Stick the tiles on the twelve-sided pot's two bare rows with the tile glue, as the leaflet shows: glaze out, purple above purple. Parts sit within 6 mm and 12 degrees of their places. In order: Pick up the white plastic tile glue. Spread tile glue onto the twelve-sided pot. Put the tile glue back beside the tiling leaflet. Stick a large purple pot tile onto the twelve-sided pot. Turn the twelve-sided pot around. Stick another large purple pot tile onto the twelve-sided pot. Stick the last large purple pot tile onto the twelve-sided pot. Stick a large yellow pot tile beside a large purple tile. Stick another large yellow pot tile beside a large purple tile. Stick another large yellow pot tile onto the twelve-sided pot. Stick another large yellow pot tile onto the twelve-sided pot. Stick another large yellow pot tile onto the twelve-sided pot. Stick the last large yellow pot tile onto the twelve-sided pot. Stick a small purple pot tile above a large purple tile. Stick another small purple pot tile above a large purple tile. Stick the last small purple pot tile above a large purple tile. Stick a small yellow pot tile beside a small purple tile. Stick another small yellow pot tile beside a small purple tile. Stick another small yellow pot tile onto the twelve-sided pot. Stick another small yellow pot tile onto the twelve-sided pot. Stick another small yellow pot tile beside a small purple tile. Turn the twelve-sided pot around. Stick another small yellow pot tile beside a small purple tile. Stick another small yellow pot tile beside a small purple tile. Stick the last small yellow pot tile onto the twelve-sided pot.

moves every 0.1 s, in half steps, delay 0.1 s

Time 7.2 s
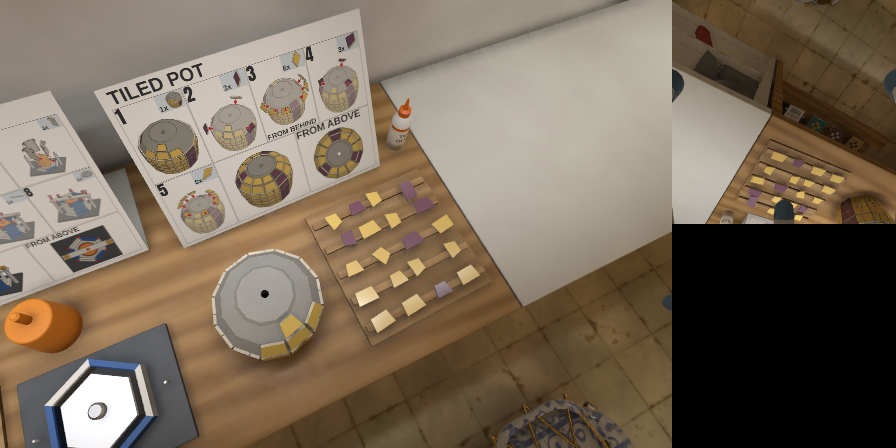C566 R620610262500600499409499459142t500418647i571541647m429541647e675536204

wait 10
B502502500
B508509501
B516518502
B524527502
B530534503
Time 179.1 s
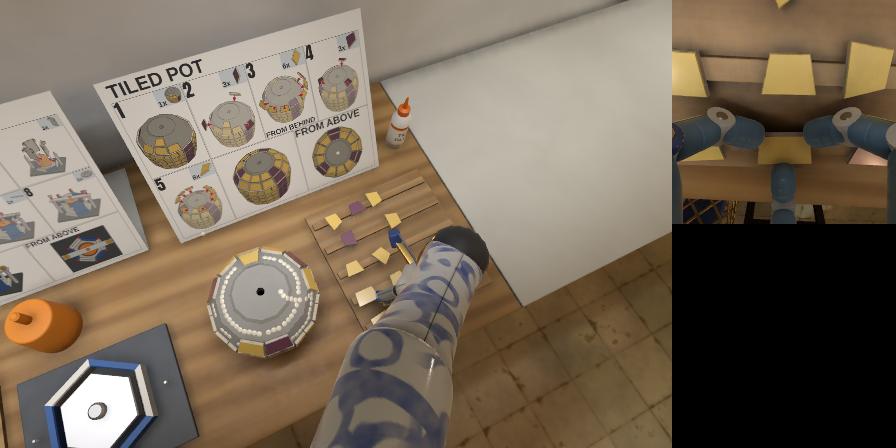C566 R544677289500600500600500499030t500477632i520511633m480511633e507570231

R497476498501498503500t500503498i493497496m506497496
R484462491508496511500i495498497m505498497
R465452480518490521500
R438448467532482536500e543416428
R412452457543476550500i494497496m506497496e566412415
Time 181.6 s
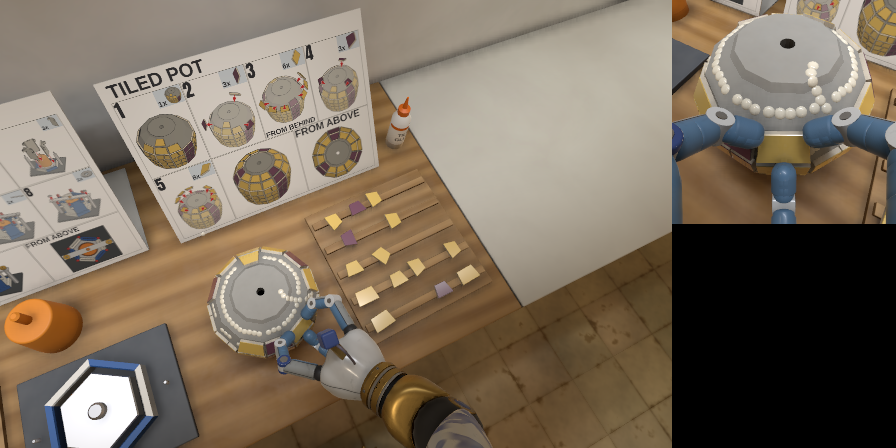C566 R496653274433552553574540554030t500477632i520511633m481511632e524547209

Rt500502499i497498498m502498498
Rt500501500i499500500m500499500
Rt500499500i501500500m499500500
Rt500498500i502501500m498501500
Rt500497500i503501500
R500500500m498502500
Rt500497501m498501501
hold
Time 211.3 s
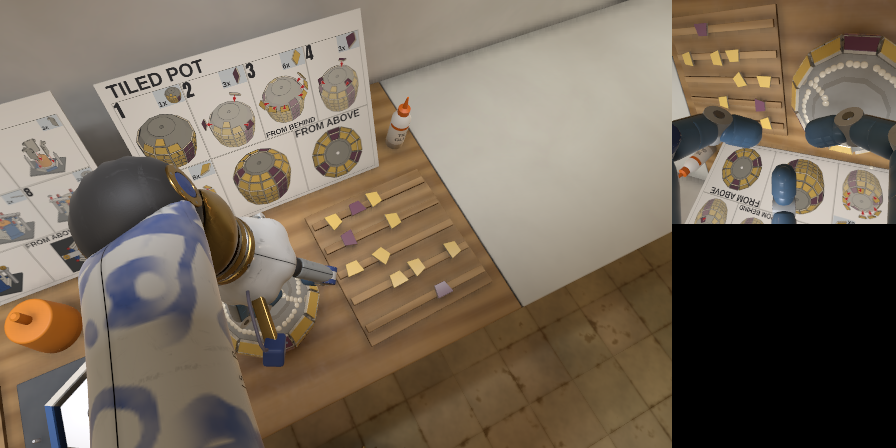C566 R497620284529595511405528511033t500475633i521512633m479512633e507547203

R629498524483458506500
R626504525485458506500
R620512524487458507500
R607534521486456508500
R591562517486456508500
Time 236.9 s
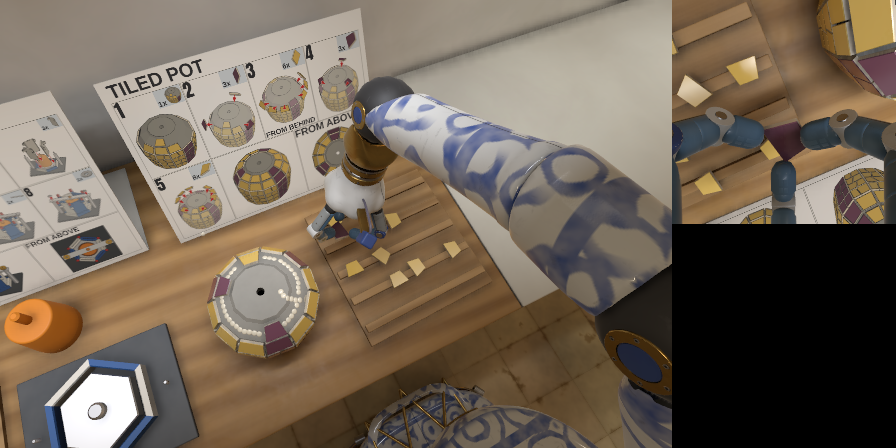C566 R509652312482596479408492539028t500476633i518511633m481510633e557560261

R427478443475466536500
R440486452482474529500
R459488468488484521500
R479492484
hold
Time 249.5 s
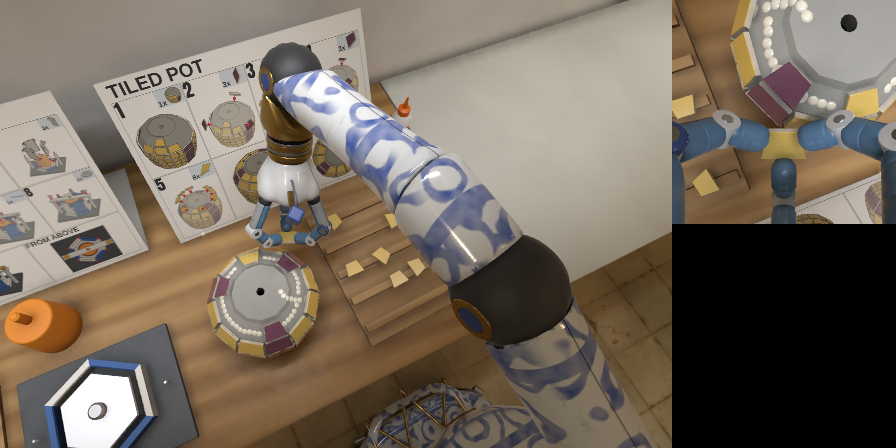C566 R488647306494588452409515539022t500480632i517509633m484509633e543585272

R477488480487530486500
R489494491492514493500
hold
R500500500
hold
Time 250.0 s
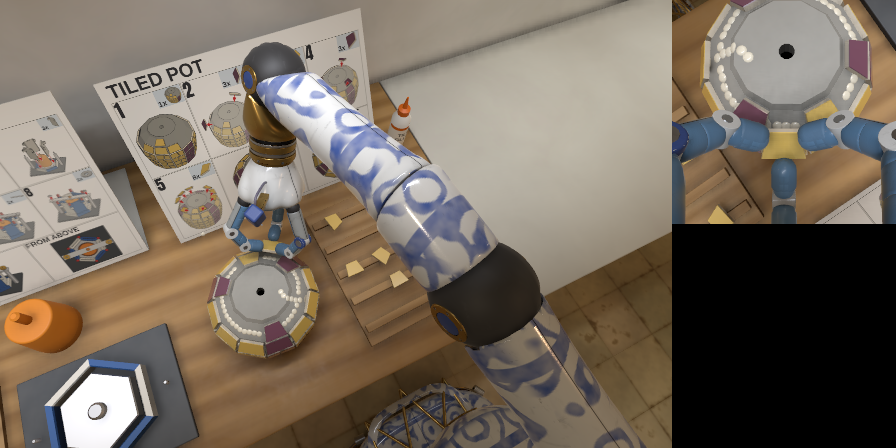C566 R484645302493584447420527554022t500480632i517509633m484509633e540590272

R501500498m507495495
R499504497501502498500
R497510494503502499500
R496514491503502499500
R497516489
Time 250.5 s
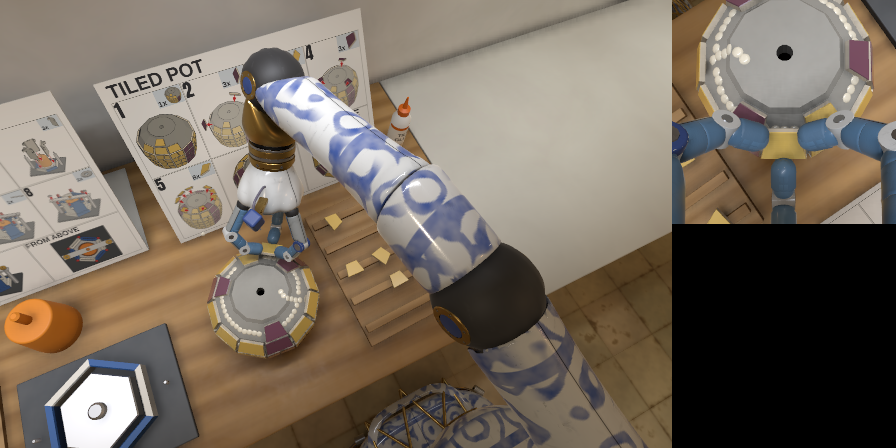C566 R484646301493585447421527555022t500480632i517509633m484509633e540589271

R498512492
R498508495
hold
hold
Rt500504498i494496496m505496496
Rt500501500i498499499m502499499
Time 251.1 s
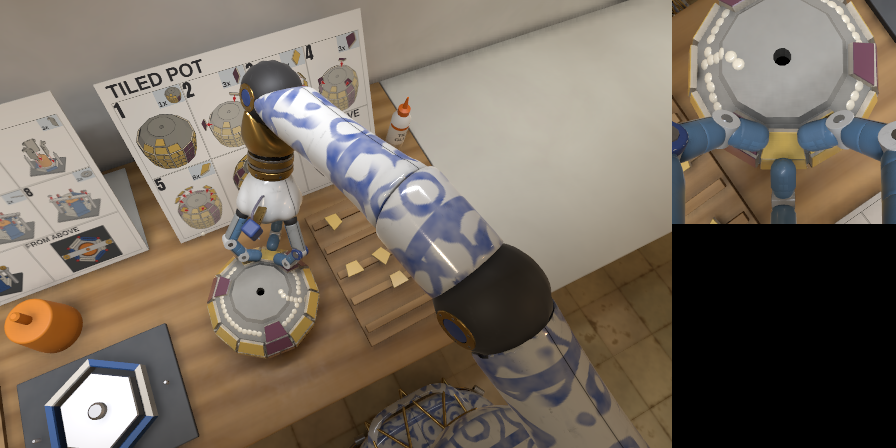C566 R483649300492585448421527555022t500480632i517509632m484509633e540586270

Rt500499500i501500500m499500500
Rt500498500i501501500m499501500
Rt500497500i502501500m498501500
Ri502502500m498502500
Ri502502500m498501500
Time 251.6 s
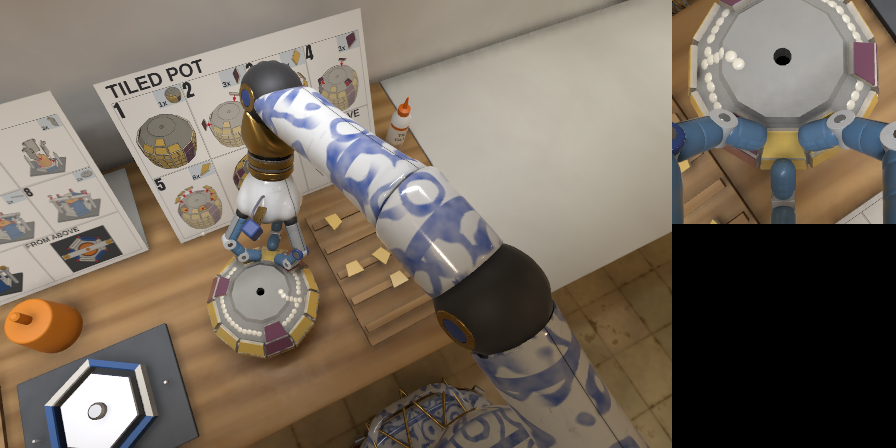C566 R483649300493585448421527555026t500478632i518510632m482510633e540586270

Ri502501500
Rt500499500
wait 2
R501494503t500497501i503502501m498501500
R502488508503500499500t500497500
R510488519507498499500t500499501m497502500
R522494531512494502500
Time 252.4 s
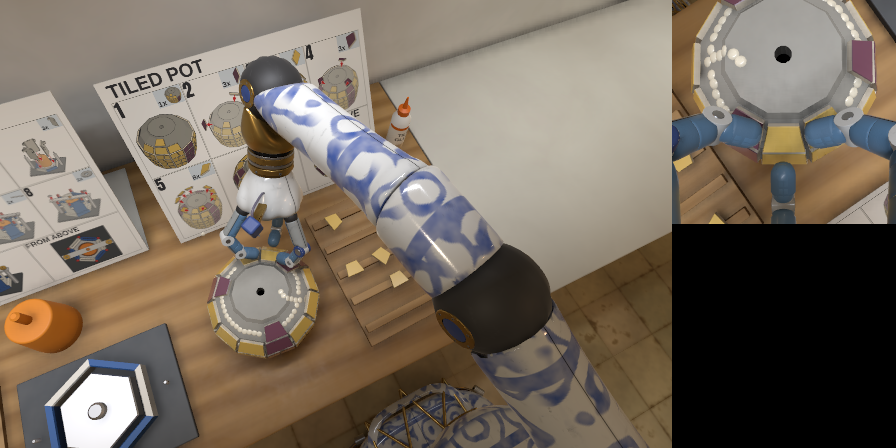C566 R483648300493585448421527555032t500475632i521512632m480511633e540587270

R539514545521490503500
R555534556533486503500e516450484
R566550562541482500500
R571556565544478499500
R569556564542478498500
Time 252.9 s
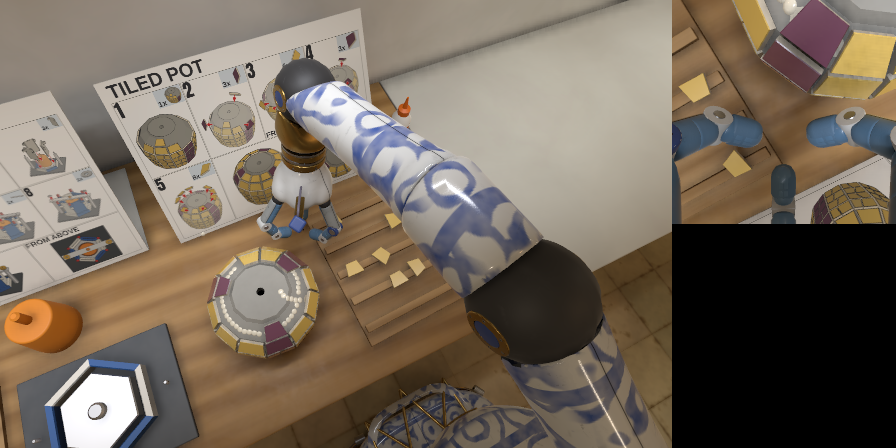C566 R495655313495595469415513551034t500475633i522513633m478512633e543578268

R563552559540480497500
R549540544531486497500
R531526527523492497500
R515512513513496498500
hold
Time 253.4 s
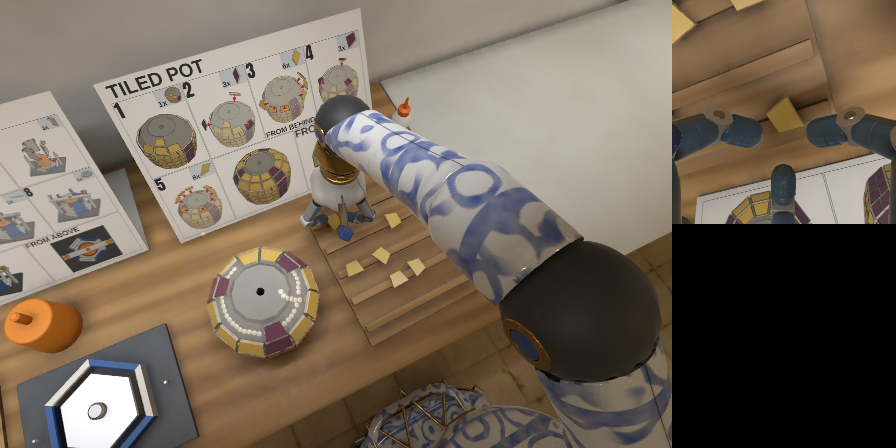C566 R510668327500600499408500540034t500475633i522513633m478512633e547570265

hold
hold
R500510500
R500520500
R500532500
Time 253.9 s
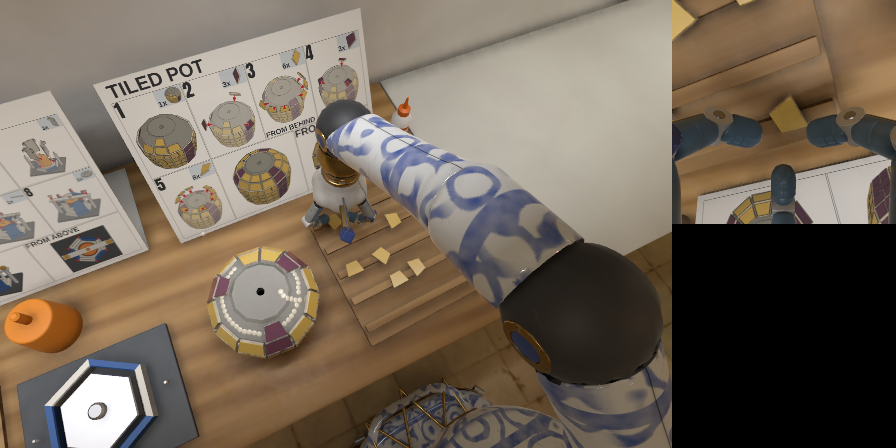C566 R510669328500600500408500540034t500475633i522513633m478512633e547570264

R500538500
R499534502
R500524500
R500512500
hold
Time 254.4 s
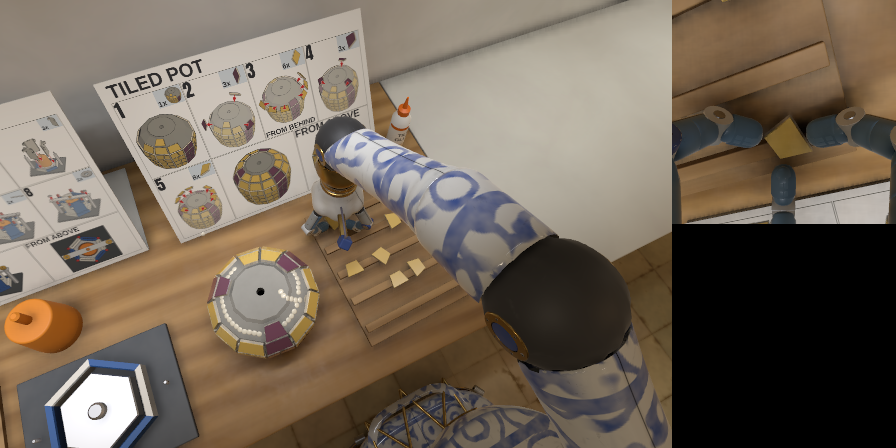C566 R510677328500600500408500540034t500475633i522513633m478512633e545574266

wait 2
Rt500506500i496497500m505498500
R501500503500498500500
Ri496497500m505498500
Rt500504500i495498500m505497500
R500500500i495498500m505497500
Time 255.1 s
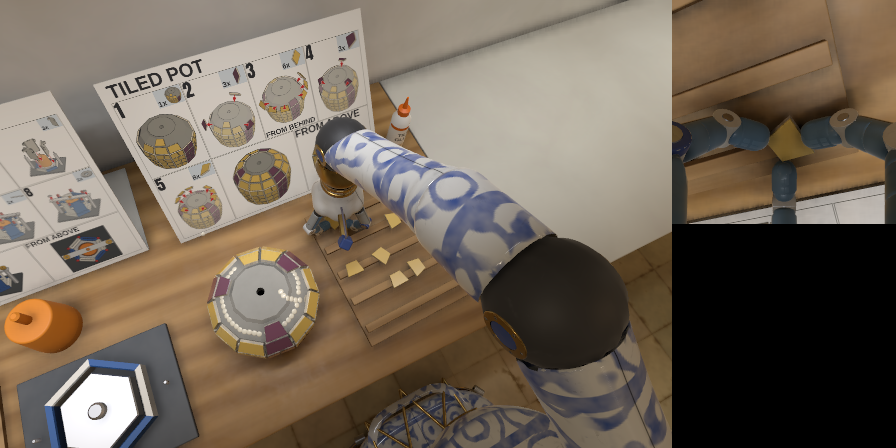C566 R510677328500600500408500539025t500481633i519510633m482511633e545574267

Rt500499499i498500499m502499499
R500502500t500501497i496498496m504497496
Rt500502497m505497496
R500500500i496498498m504498497
R500490500m504497497
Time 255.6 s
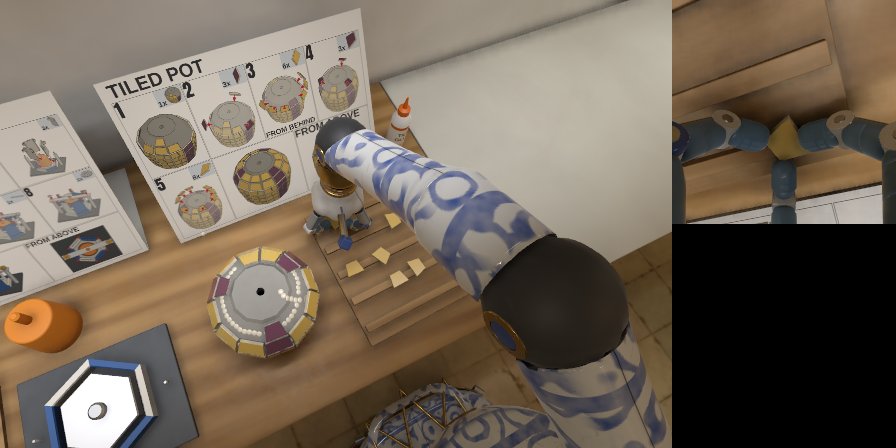C566 R510677328500600500408500539022t500480632i517509632m484509632e545574267

R499476497
R496448491503494499500
R492424482508490498500i497497497
R484402468514482496500
R478388458519476495500
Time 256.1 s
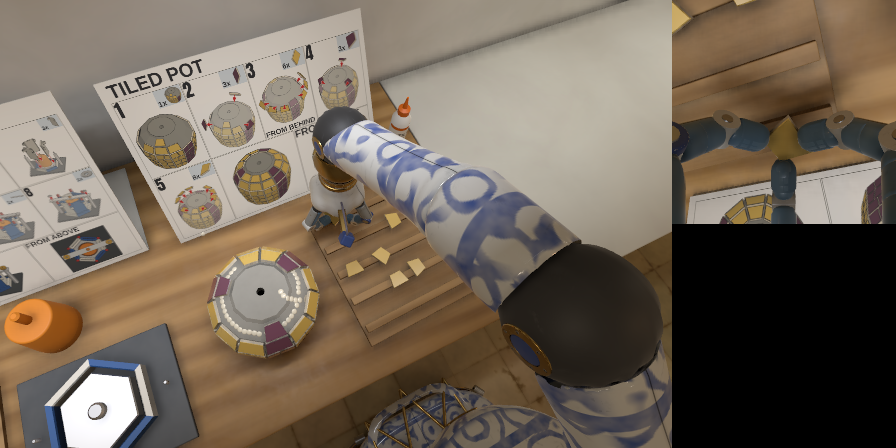C566 R509667326500600503406499535022t500480632i517509632m484509632e547568262

R476382450520474493500t500504498i496497497m505497497
R471386445521472491500t500505497i495496497m506497497
R466406435521472491500m506496496
R458430419520472488500
R448460400521474487500
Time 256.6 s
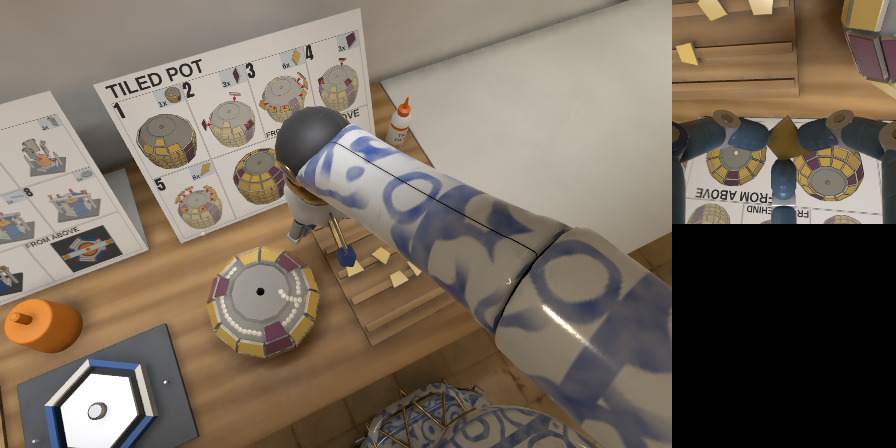C566 R503641315503598521401500514022t500480632i517509632m484509632e551551242

R441486389521474487500
R438506385521472487500
R440518386520474486500t500503498i497498498m504498498
R445534393520476486500
R452548406518478485500
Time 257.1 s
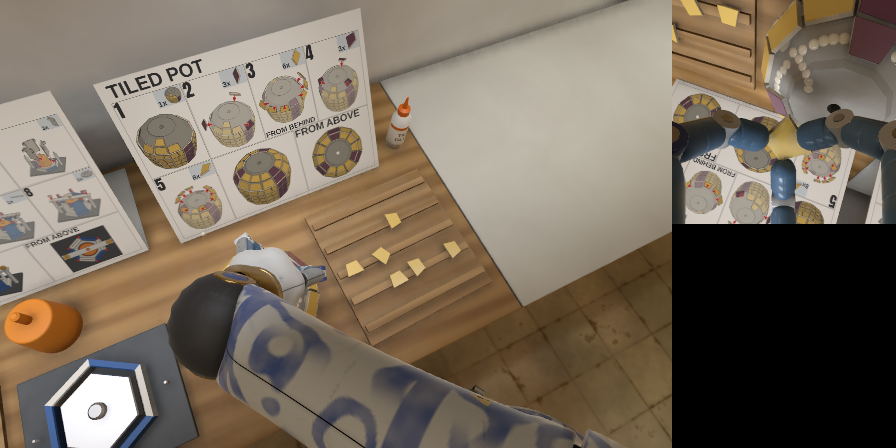C566 R487635285506590542402513487022t500480632i517508632m484509632e549546224

R464544429514482487500e458520460
R475530454509488492500
R489516478
hold
R500500500
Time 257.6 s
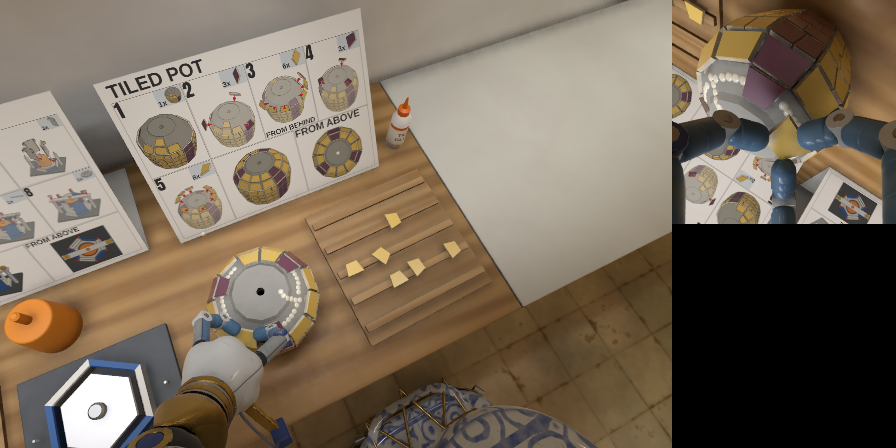C566 R479645269508584553406524476022t500480632i517508632m484509632e541550215

hold
R500500500
R503506504498498499500
R503514506499498497500
R503520511499498497500m503497498
R504522514499496497500
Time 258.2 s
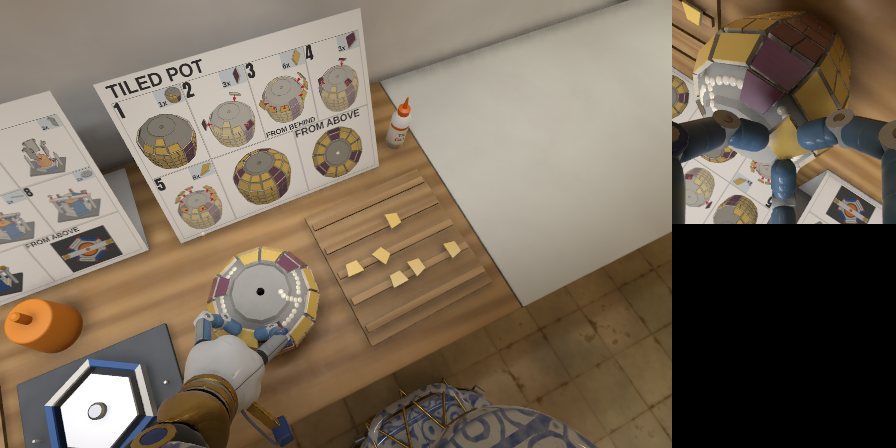C566 R479646269508585553406524475022t500480632i517508632m484509632e540551216

R505516512
R503510506
hold
hold
R500500500
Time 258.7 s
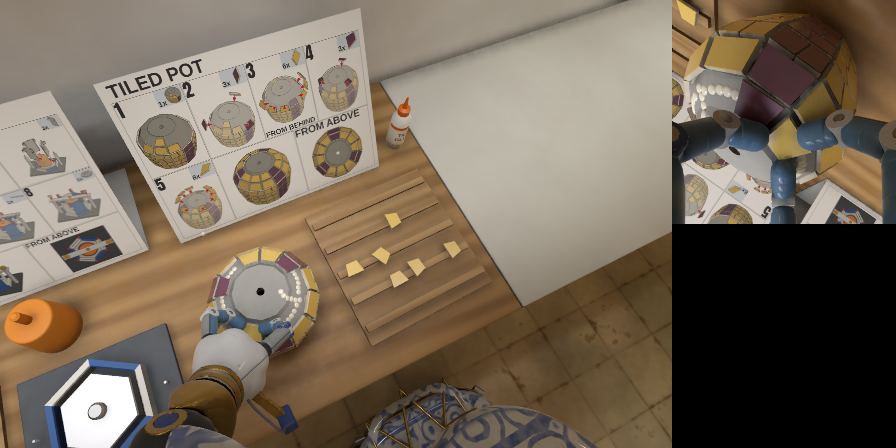C566 R480650271508585553407526473022t500480632i517508632m484509632e539552217

hold
Ri498498499m502498499
Rt500501500i499499500m501499500
Rt500499500i501500500m499500500
Rt500498500i501501500m499501500
Rt500497500i502501500m498501500
hold
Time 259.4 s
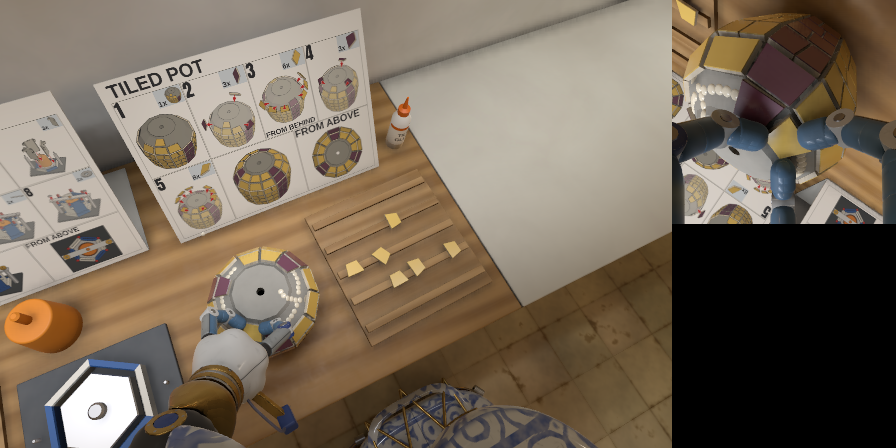C566 R480650271508585553407526473024t500479632i518509632m483509632e539552217

Ri502501500m498501500
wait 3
R499494497t500498500i502501500m498501500
R500484491500502500500
R506472478496510507500i501502500m498501500
R516464468492522514500m499501500
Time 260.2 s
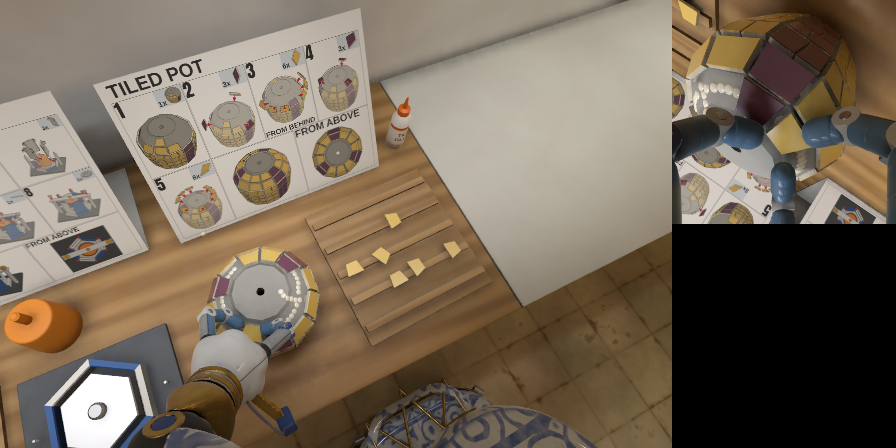C566 R480648271509585553407526474031t500476632i521510632m480511632e539551217

R531460458486540524500m499501500
R544458451480554532500
R553458447474566534500
R556460449472572533500
R556464458473576528500
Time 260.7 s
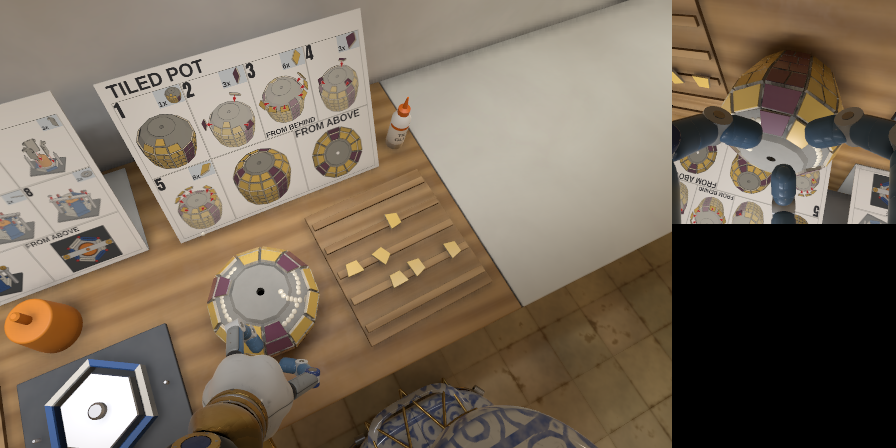C566 R489638258506593537401502511033t500475632i521512632m478512632e554543215

R560468474475578525500
R567480503481580521500
R570490530487582518500
R569496553492584514500
R567498565495584513500
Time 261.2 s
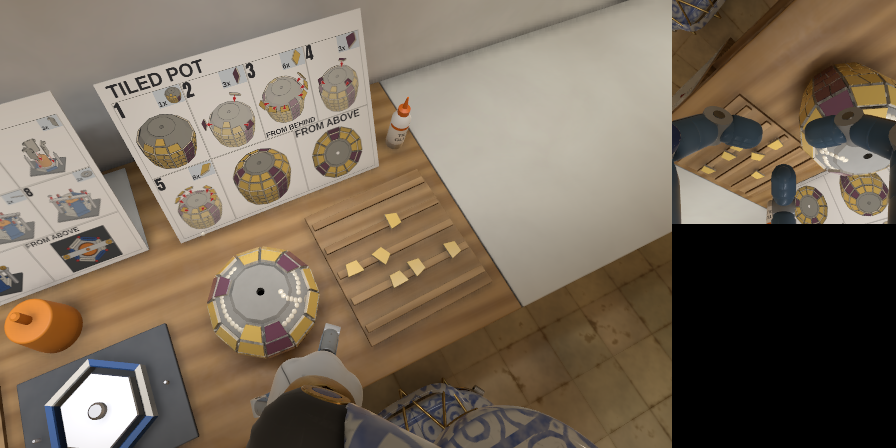C566 R503632253502598518429489569033t500475632i521512632m478512632e572537215

R557498574496584511500
R546500581496584511500
R535506584497584510500
R529514583497582510500
R515530575497582510500
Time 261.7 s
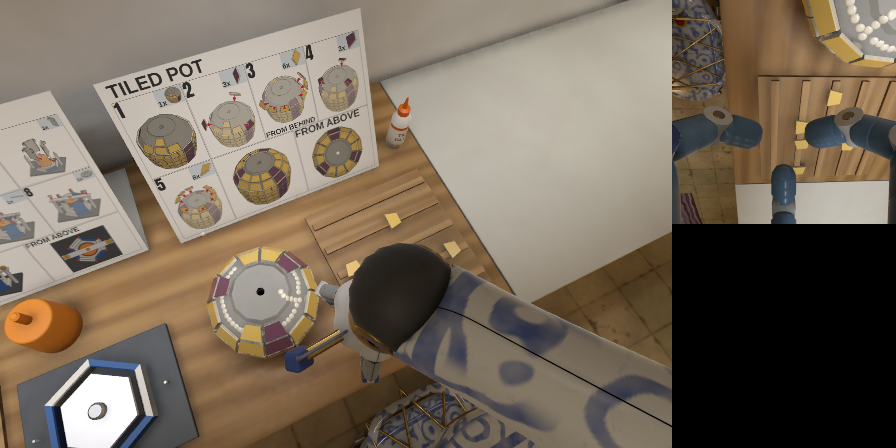C566 R519632274502599510509489599033t500475632i521512632m478512632e573537219

R505550565498584508500e437522531
R498568556496584507500e427530532
R493578549496582507500e426536538
R490582550499582506500
R491582548497582505500
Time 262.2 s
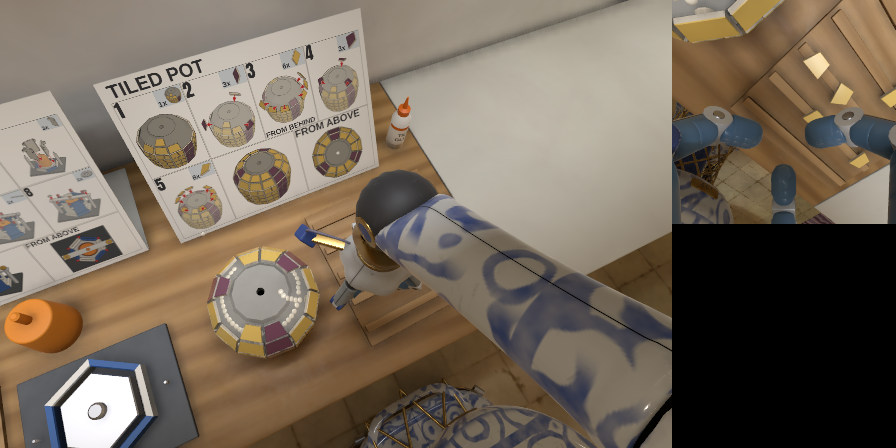C566 R521644290501600505572496570033t500475632i521512632m478512632e556544228

R491580545497580505500
R493574542498574503500
R494556531499556502500
R495536520499536502500
R497518510501518503500
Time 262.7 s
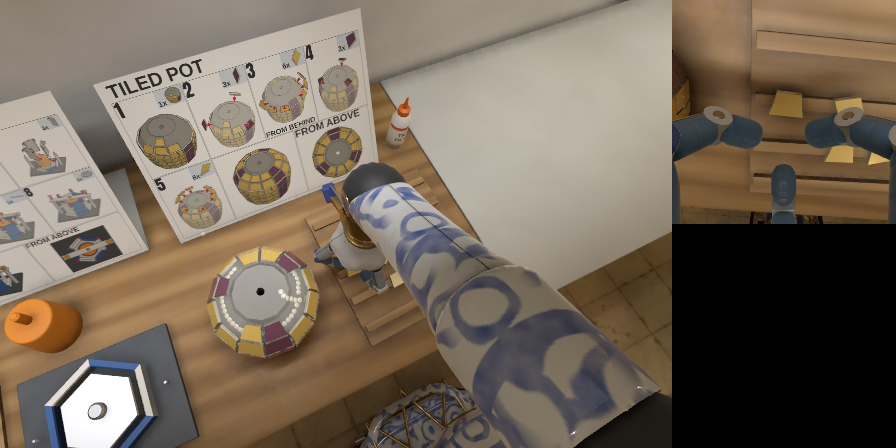C566 R518666303501600500600499500033t500475632i521512632m478512632e541557240

hold
hold
hold
R500510500
R501520498
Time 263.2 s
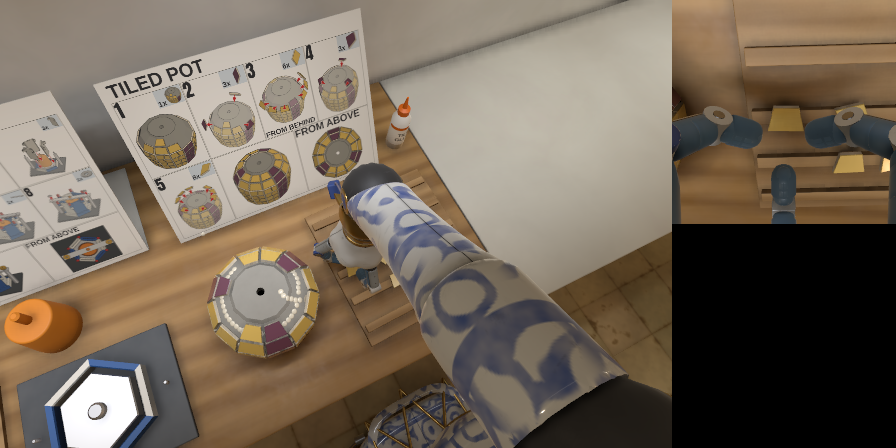C566 R518668304500600500600500492033t500475632i521512632m478512632e539559241

R503530499
R503536499
R502534501
R500526500
R500512500
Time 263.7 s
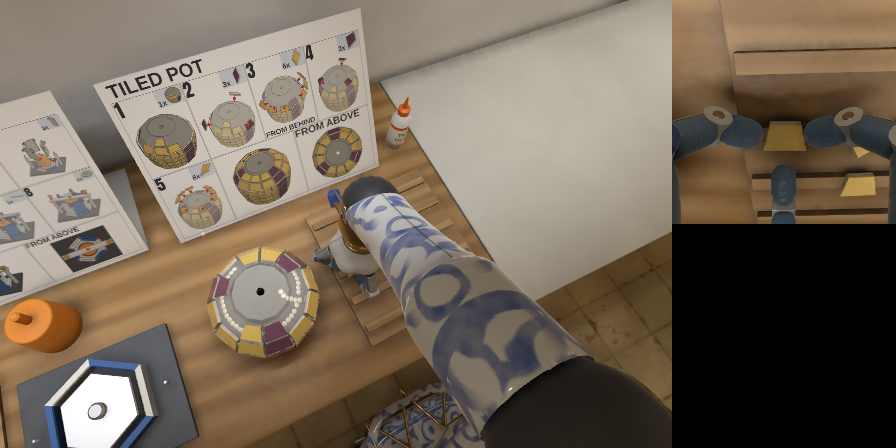C566 R518676304500600500600500492033t500475632i521512632m478512632e537562244

hold
hold
hold
R501498503t500505500i496498500m504498500
hold
Rm504498500
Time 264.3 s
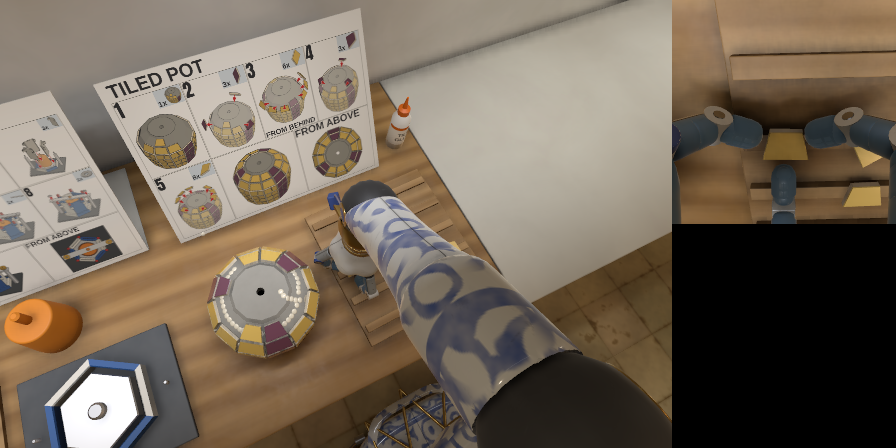C566 R518677304500600500600500492032t500476632i521512632m479512632e537563244

Rt500503501i496498500m504498500
Ri496498500m504498500
Rt500503500i496498500m504498500
Rt500500499i499499499m502499499
Rt500502498i496498497m504498497
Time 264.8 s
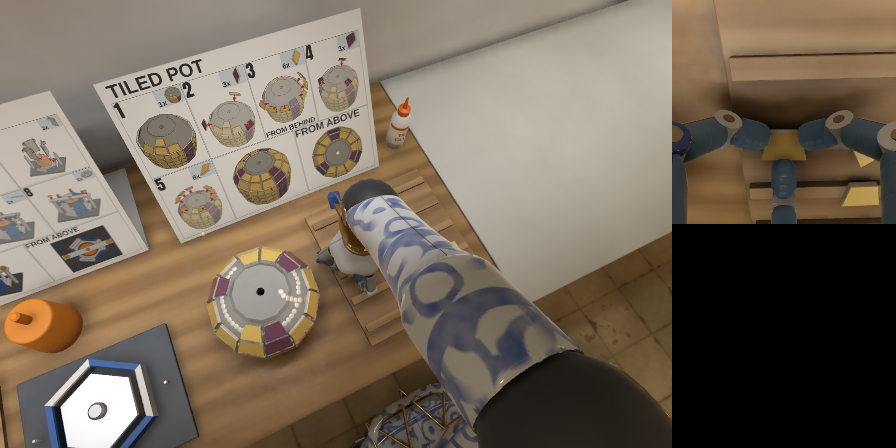C566 R519677304500600500600500492022t500481633i517509633m483510633e537563244

R500500500t500504497i493496495m507496495
R502490501t500505497
R500476500t500503498i495498497m505497497
R496452495501488507500
R492430489503474515500
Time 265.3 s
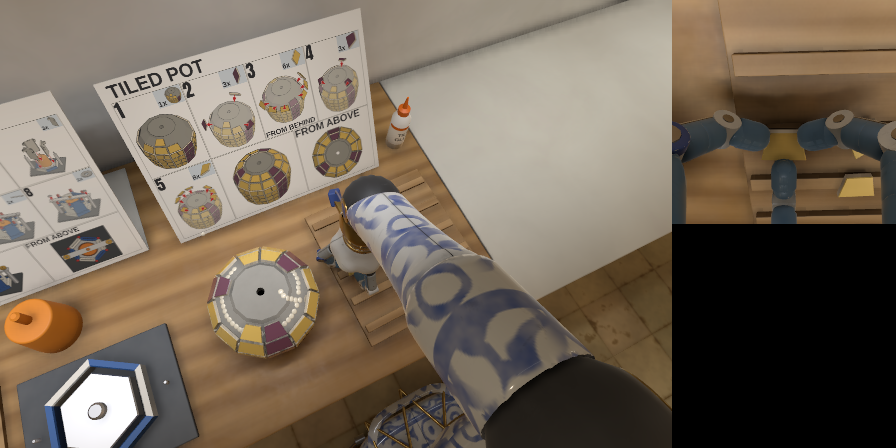C566 R518674304499600500600501493022t500481633i517509633m484509633e538561244

R487410481507456525500
R479404472512442532500t500504497i494497496m506497496
R466418458517434535500i493496495m506496496
R453440444522430538500i492496495m507496495
R443460434527434538500
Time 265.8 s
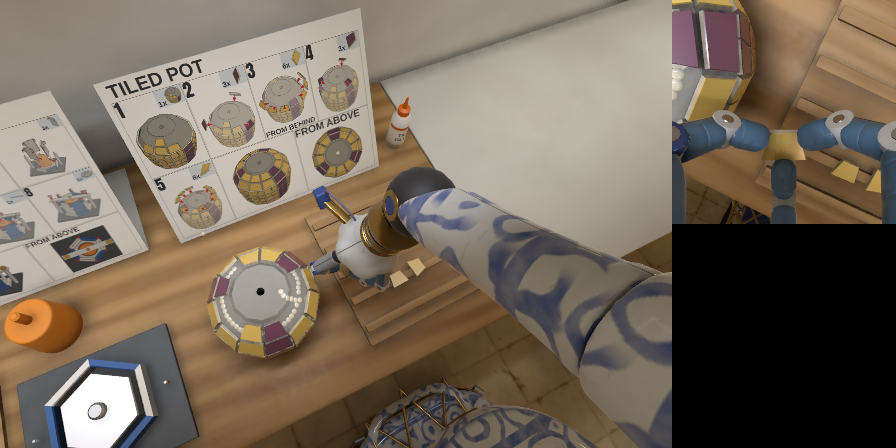C566 R511652297472596505588523542022t500480632i517509633m484509633e557546236

R440472432529440535500t500505497
R451480445525454525500
R468486464516470516500
R485492482507486508500
R496496495502496505500t500504498i494497496m506497497
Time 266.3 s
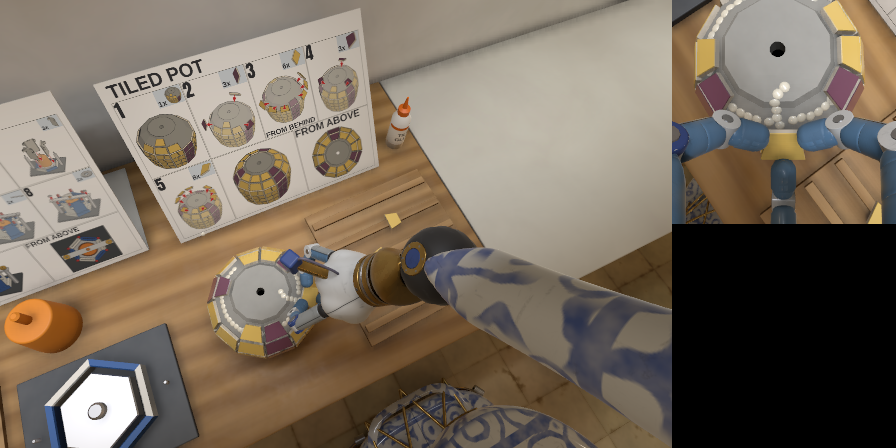C566 R499645283448585508556526579022t500480632i516509632m484509632e569540229

Rt500503498i495498497m504498497
hold
hold
Ri495497497
R498504499
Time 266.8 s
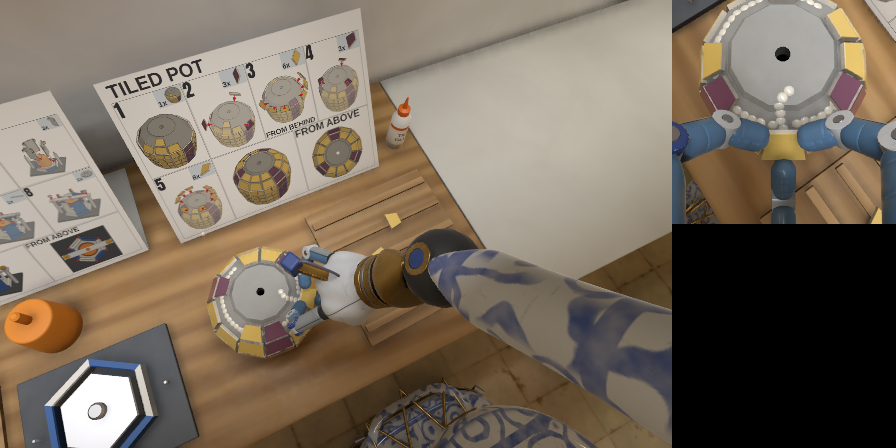C566 R498645283447584508555527579022t500480632i516509632m483509632e570540229

R494510499
R488516500499500497500
R487520502
R487518502501500498500
R492512502
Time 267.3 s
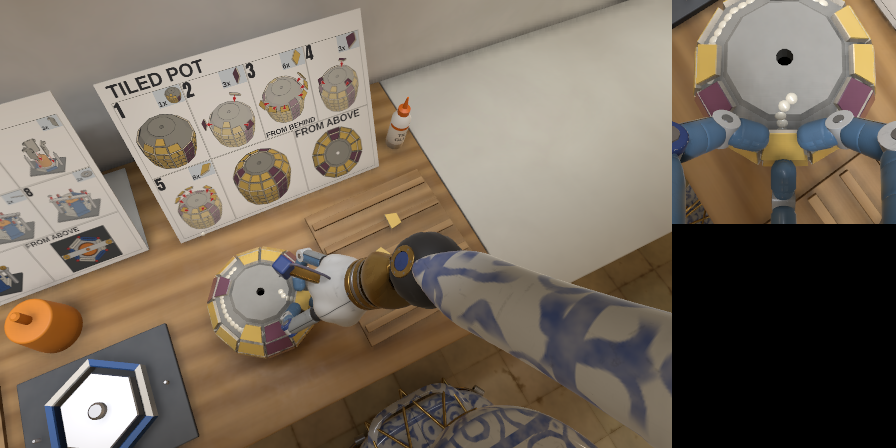C566 R496649283448585507555527579022t500480632i516509632m484509632e567541231

R496506500
hold
hold
Rt500502499i497499498m502499499
Rt500500501i499500500m500500501
Rt500499500i501501500m499500500
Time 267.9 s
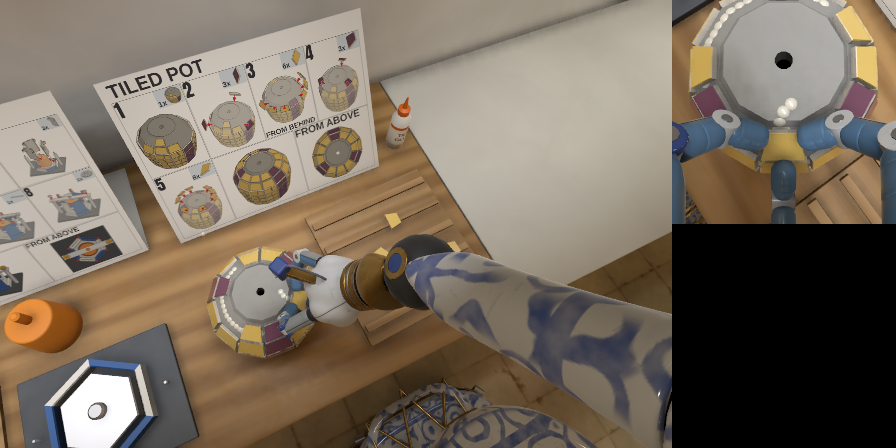C566 R495650283448585508556526579022t500480632i517509632m484509631e566541232

Rt500498500i502501500m498501500
Rt500497500m497501500
Rt500498500i502501500
Rm498501501
Rm498501501
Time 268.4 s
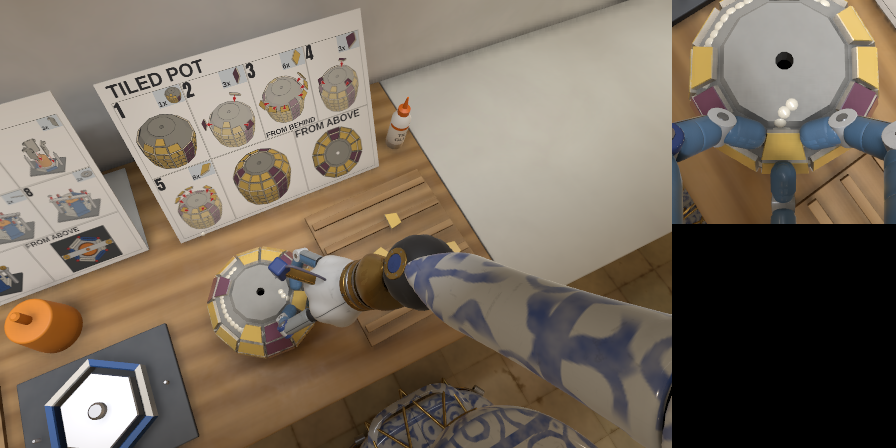C566 R495650283448585508555526579027t500477632i519510633m482510631e566541232

hold
Rm498502501
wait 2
R504494500t500498500i502501500m496502502
R513486501501498498500
R533484507506488494500i502502500m498501501
R552490518513476489500
R575506533520458481500i501501500
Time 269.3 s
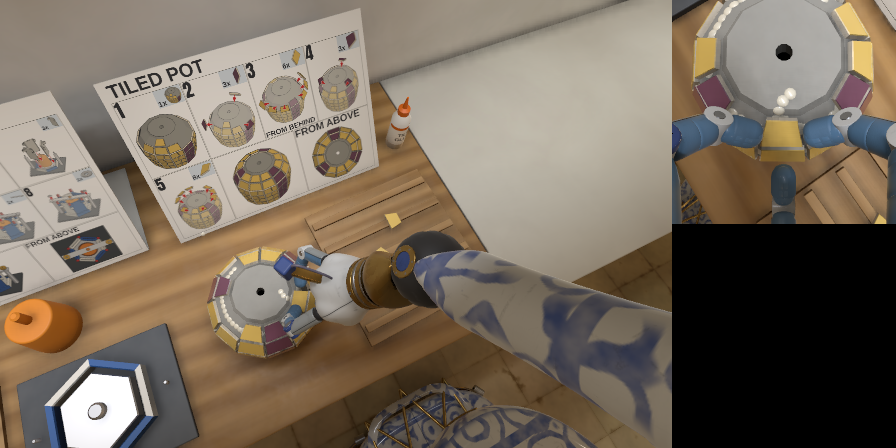C566 R499648283450586508553524581033t500475633i521511633m478512633e568540230

R596524545526442474500
R606534553527430469500
R609538555525424468500
R613540557522422469500
R613540557518422469500
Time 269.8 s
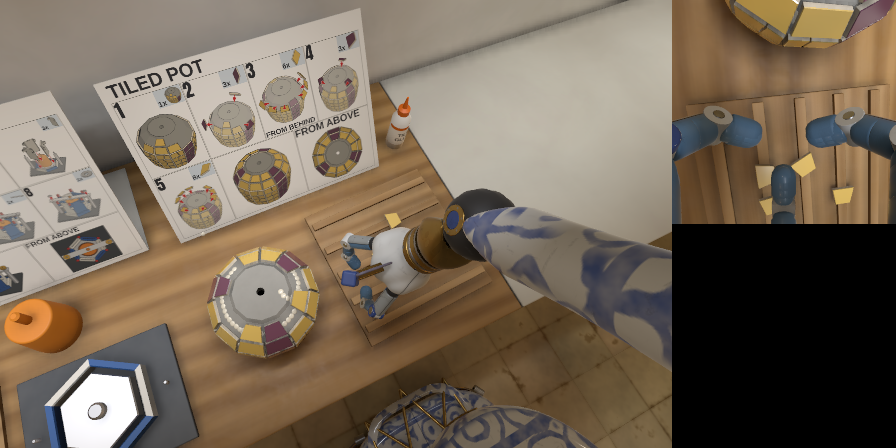C566 R521652293464593505511499599034t500475632i522512633m478512633e571541236

R613538557516422468500e491522548
R611538556513420468500
R608538554508422470500
R600536551503428474500
R575528538502444480500
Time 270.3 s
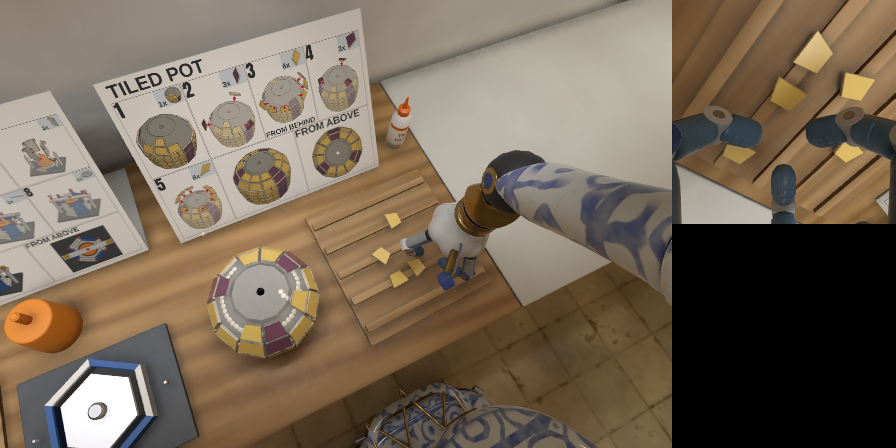C566 R551663308487599501440491580034t500475632i522512633m478512633e571547249

R551518524502462485500
R525508512500482491500
hold
hold
R500500500
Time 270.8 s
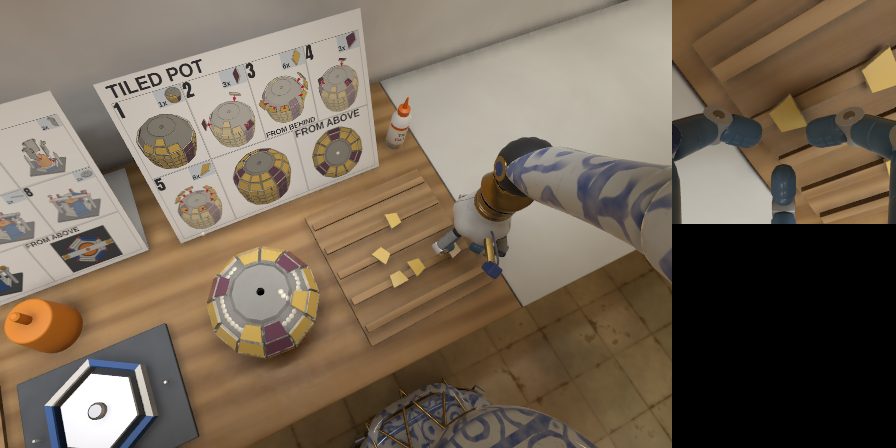C566 R566668315500600499415500552034t500475632i522512633m478512633e572551256

hold
R500508500
R500518500
R500530500
R498536499
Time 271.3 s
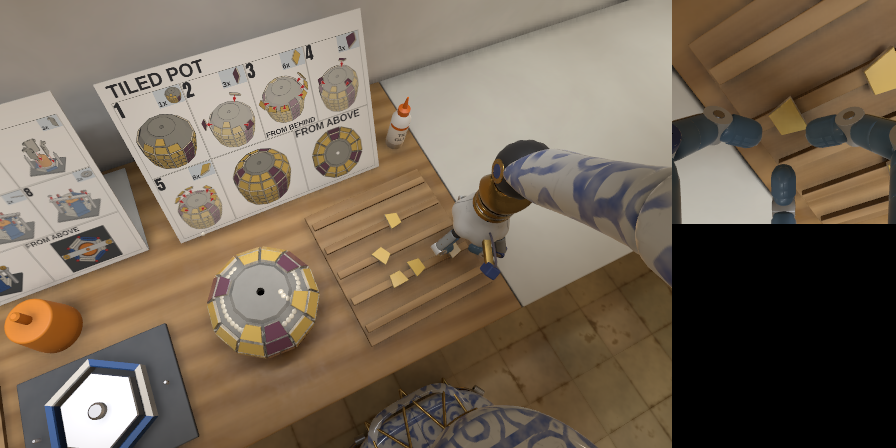C566 R566670315500600500415500553034t500475632i522512633m478512633e572551257

R498530499
R500522500
R500512500
hold
hold
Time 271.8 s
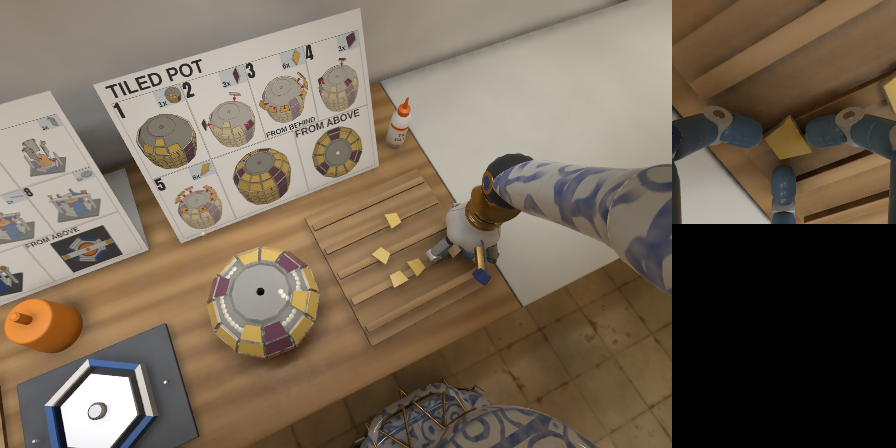C566 R566677315500600500415500553034t500475632i522512633m478512633e570554260

hold
Rt500505500i496498500m505498500
hold
Ri496498500m505498500
Rt500503500i495497500m505497500
Rt500503500m504497500
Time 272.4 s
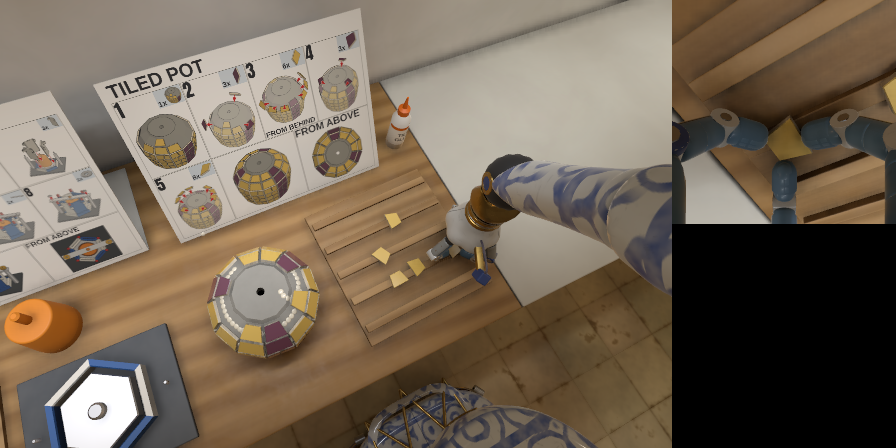C566 R566677315500600500415500553026t500479632i519511633m482511633e570554260

Rt500503500i496497500m504497500
Rt500500499i498499498m503498498
Rt500502497i495497496m505497496
Rt500503497m506497495
hold
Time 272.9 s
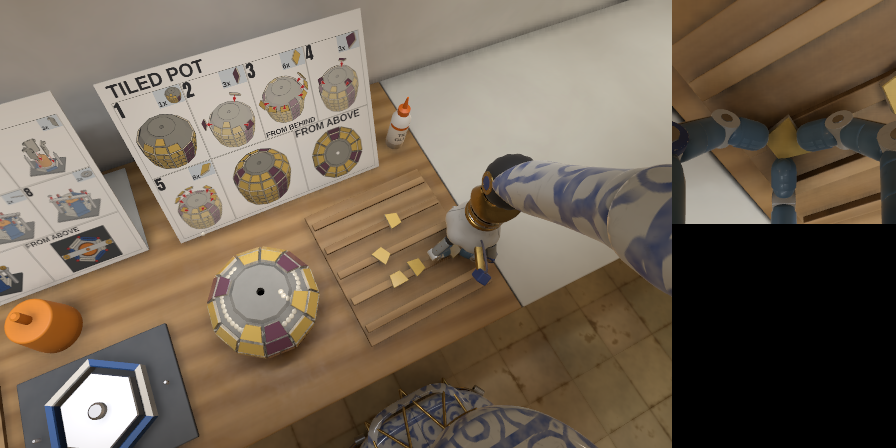C566 R566677315500600500415500553022t500480633i516509633m484509633e571554260

Ri495497497m506497496
hold
hold
R501490498
R499478497
R491458495503500499500
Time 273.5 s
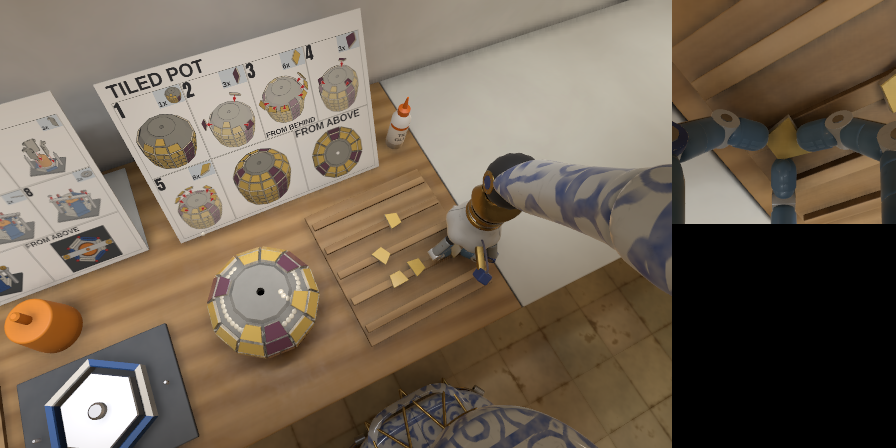C566 R566676315500600500415500553022t500480633i516509632m484509633e571554260

R480438491503498499500
R461420483504494497500
R449408476503490495500
R440402473503490495500t500505497i494496496m507496495
R436402471505490496500
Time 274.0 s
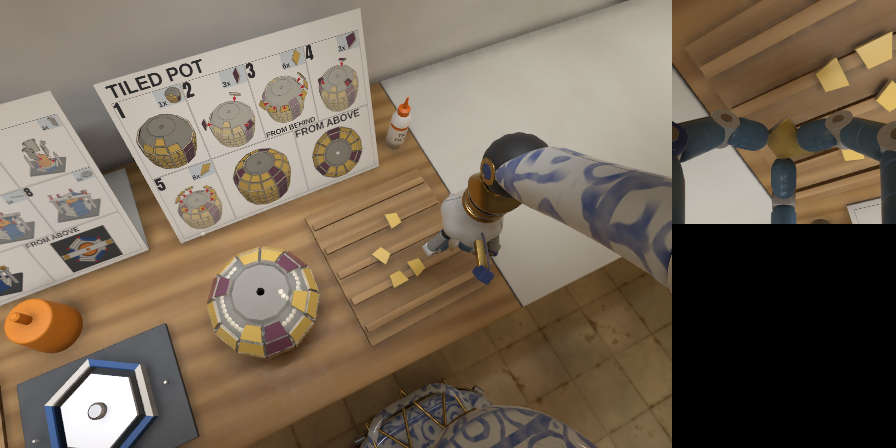C566 R557656311502600503412501548022t500480633i516509632m484509633e571546247

R431406468505490496500
R425416467503488495500
R416438462504488493500
R404460458504490493500
R394482452505490496500
